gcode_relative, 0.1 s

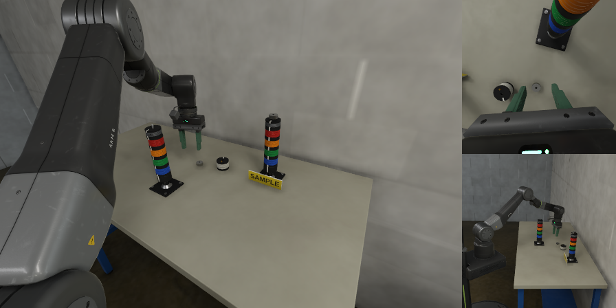R 720 -109 105, -9 3 -100, 35 94 0, 52. Camera -37 -194 481, 87 -8 -49, -11 -99 -4

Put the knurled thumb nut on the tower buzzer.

G91 G1 X5.6 Y-5.7 Z-11.1 A-0.5 B-1.2 C0.2 S51.8
